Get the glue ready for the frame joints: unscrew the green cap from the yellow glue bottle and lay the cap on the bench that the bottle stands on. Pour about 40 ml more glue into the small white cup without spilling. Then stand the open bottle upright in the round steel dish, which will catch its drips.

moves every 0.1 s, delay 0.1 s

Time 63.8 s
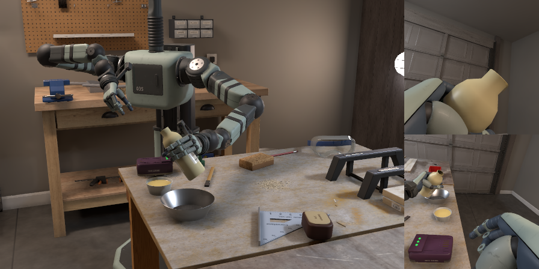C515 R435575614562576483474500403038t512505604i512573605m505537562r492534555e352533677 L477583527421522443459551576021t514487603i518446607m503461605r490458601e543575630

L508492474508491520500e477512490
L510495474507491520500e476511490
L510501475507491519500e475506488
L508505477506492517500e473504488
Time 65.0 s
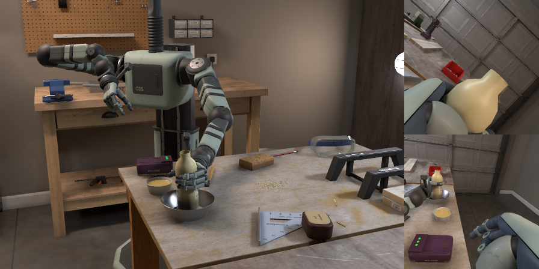C515 R435575614562576483474500403038t512505604i512573605m505537562r492534555e352533677 L485593502433492426426500567020t514487603i518446607m503461605r490458601e516584620

L500502502
hold
hold
hold
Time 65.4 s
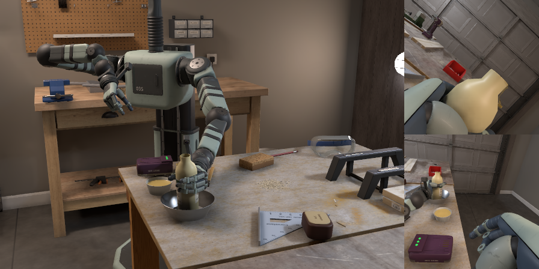C515 R435575614562576483474500403038t512505604i512573605m505537562r492534555e352533677 L485595502434492426425500567020t514487603i518446607m503461605r490458601e514585620

hold
hold
L499498502
hold
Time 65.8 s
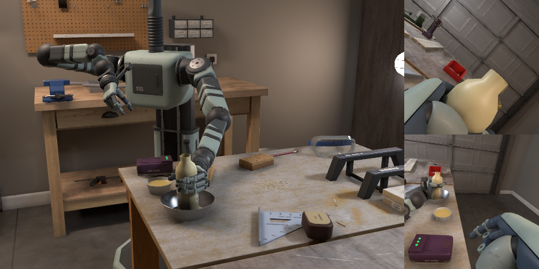C515 R435575614562576483474500403038t512505604i512573605m505537562r492534555e352533677 L485595502434493426425500566020t514487603i518446607m503461605r490458601e514585620

Lt504455481i497539481m502515491
L500499502t502462489i498528490m500505497r499495502
Lt499491503i500499501m499478504r499480505
L499500502t498518502i500470499m499456502r497459503
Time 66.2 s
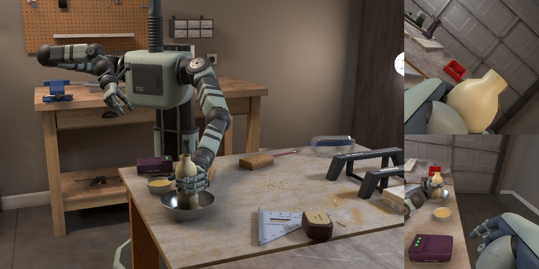C515 R435575614562576483474500403038t512505604i512573605m505537562r492534555e352533677 L485595501434493425425500566021t514487603i518446607m503461605r490457601e514585620

Lt500519500i500466496m499456501r498460500
Lt501519497i499469493m502468498r500472497
Lt501515495i499479492m502484497r502486497
Lt501511496i499494498m502493498
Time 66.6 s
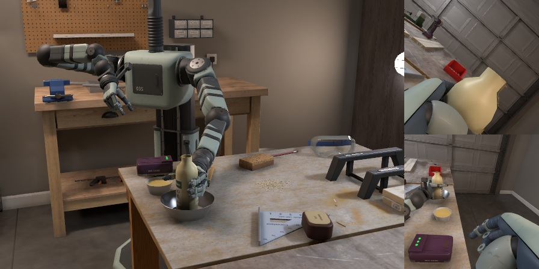C515 R435575614562576483474500403038t512505604i512573605m505537562r492534555e352533677 L485595501434493425425500566073t512504605i518417606m501421608r488418605e514585620

Lt500504498i500503501
Lt500499500i500507503
Lt499495502
Lt502494502
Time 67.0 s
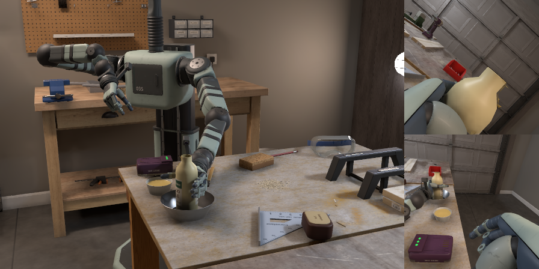C515 R435575614562576483474500403038t512505604i512573605m505537562r492534555e352533677 L485595501434493425425500566080t513516601i517409603m503410605r490410602e514585620

Lt500496502
Lt500497501
hold
hold
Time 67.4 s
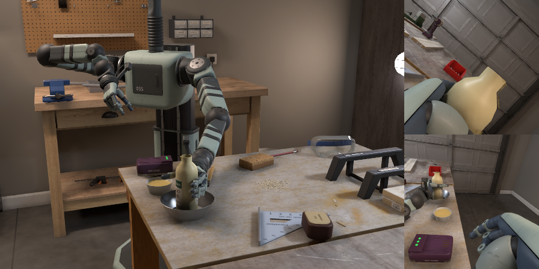C515 R435575614562576483474500403038t512505604i512573605m505537562r492534555e352533677 L485595501434493425425500566080t514511603i517411604m503410605r490410602e514585620

Lt499499500
hold
L500498502
L502497504
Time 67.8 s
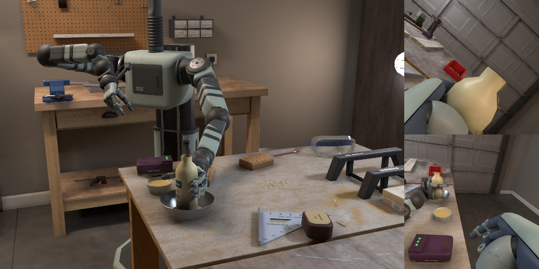C515 R435575614562576483474500403038t512505604i512573605m505537562r492534555e352533677 L485595501434493425425500566080t513510603i517411604m503410605r490410602e514585620

L503497506
L507496510
L510494514
L516491519t500501500
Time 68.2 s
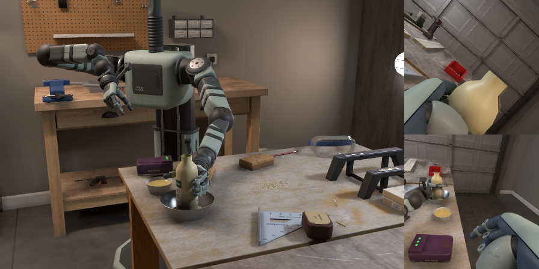C515 R435575614562576483474500403038t512505604i512573605m505537562r492534555e352533677 L486595503434493425425500566080t512509603i517411604m503410605r490410602e518585621

L520489523
L524484527499501500500
L525479529
L525472530
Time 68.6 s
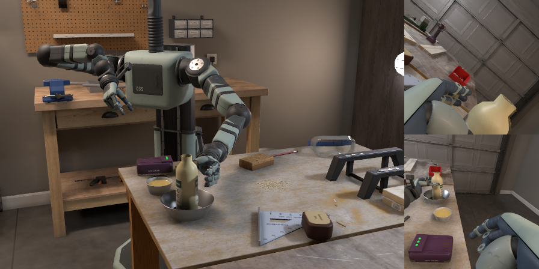C515 R435575614562576483474500403038t512505604i512573605m505537562r492534555e352533677 L495590512434493426425500567080t512510603i517411604m503410605r490410602e535582627

L524466530
L522465527
L519467523
L513474517500500500500
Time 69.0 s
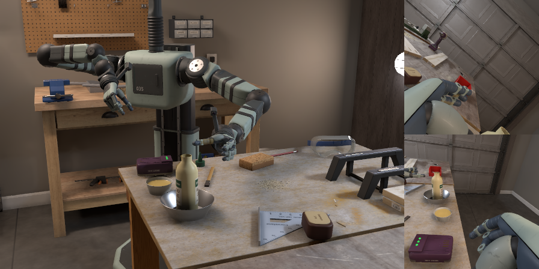C515 R435575614562576483474500403038t512505604i512573605m505537562r492534555e352533677 L506578525433492426426500567080t512510603i517411604m503410605r490410602e552570636

L509482511
L504491506
L501497503
hold
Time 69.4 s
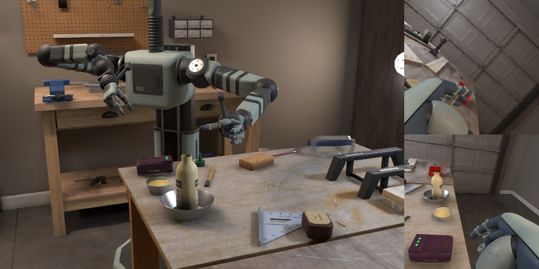C515 R435575614562576483474500403038t512505604i512573605m505537562r492534555e352533677 L510570530433492426426500567080t512510603i517411604m503410605r490410602e558562640

hold
hold
hold
hold
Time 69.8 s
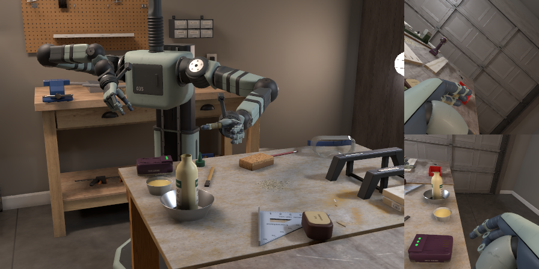C515 R435575614562576483474500403038t512505604i512573605m505537562r492534555e352533677 L510570530433492426426500567080t512510603i517411604m503410605r490410602e558562641

hold
hold
hold
hold
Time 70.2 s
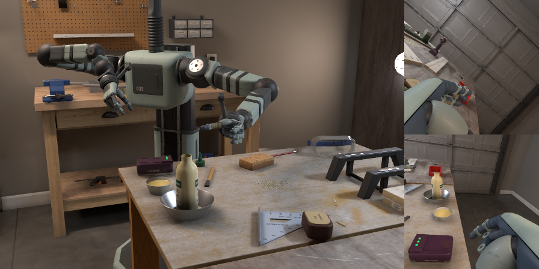C515 R435575614562576483474500403038t512505604i512573605m505537562r492534555e352533677 L510570530433492426426500567080t512510603i517411604m503410605r490410602e558562641

hold
hold
hold
hold
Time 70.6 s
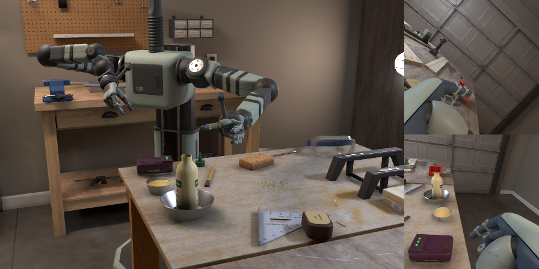C515 R435575614562576483474500403038t512505604i512573605m505537562r492534555e352533677 L510570530433492426426500567080t512510603i517411604m503410605r490410602e558562641

hold
hold
hold
hold
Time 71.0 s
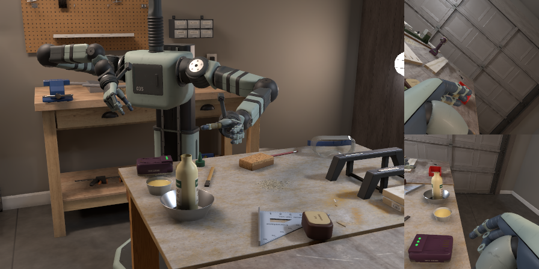C515 R435575614562576483474500403038t512505604i512573605m505537562r492534555e352533677 L510570530433492426426500567080t512510603i517411604m503410605r490410602e558562641

hold
hold
hold
hold
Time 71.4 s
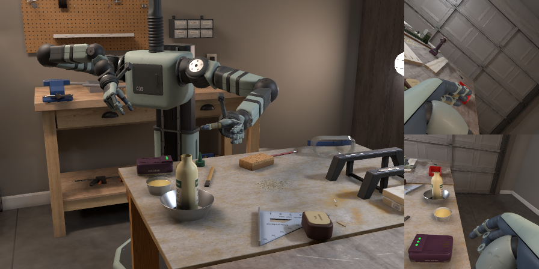C515 R435575614562576483474500403038t512505604i512573605m505537562r492534555e352533677 L510570530433492426426500567080t512510603i517411604m503410605r490410602e558562641

hold
hold
hold
hold
